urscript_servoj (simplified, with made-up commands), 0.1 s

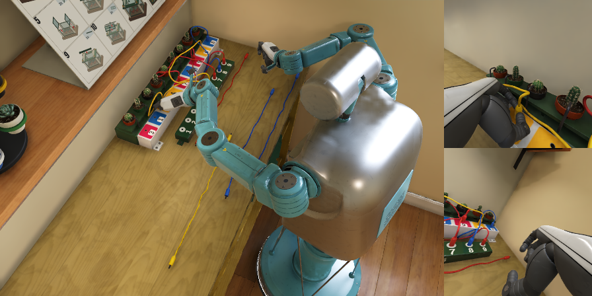R joints 88 55 -84 127 20 -96 107, 566 -268 942, 43 -4 -90, 74 -56 38, 27, tips 16 18 106, 16 77 108, 6 43 74. L joints 83 -1 -81 47 13 -81 149, 753 95 866, 70 -13 -70, -21 -98 -3, 3, tips 19 -34 105, 18 -61 109, 7 -44 65. Torso joints 225. Base. Camera -114 737 2035, 38 -44 -81, -75 -66 0
right: servoj([1.5287, 0.9570, -1.4649, 2.2222, 0.3475, -1.6787, 1.8689])
right: rq_move(183)
right: set_thumb([0.016, 0.018, 0.106])
right: set_index([0.016, 0.077, 0.108])
right: set_middle([0.006, 0.043, 0.074])
left: servoj([1.4459, -0.0169, -1.4161, 0.8211, 0.2201, -1.4061, 2.6029])
left: rq_move(246)
left: set_thumb([0.019, -0.034, 0.105])
left: set_index([0.018, -0.061, 0.109])
left: set_middle([0.007, -0.044, 0.065])
set_torso([0.225])
set_base([0.000, 0.000, 0.0000])

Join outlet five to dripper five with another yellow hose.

right: servoj([1.5277, 0.9574, -1.4657, 2.2208, 0.3458, -1.6767, 1.8689])
right: rq_move(182)
right: set_thumb([0.016, 0.017, 0.106])
right: set_middle([0.007, 0.043, 0.074])
left: servoj([1.4619, 0.0666, -1.3919, 1.0259, 0.2289, -1.5359, 2.5956])
left: rq_move(214)
left: set_thumb([0.018, -0.023, 0.106])
left: set_index([0.017, -0.072, 0.108])
left: set_middle([0.007, -0.044, 0.070])
set_base([0.000, 0.000, 0.0001])
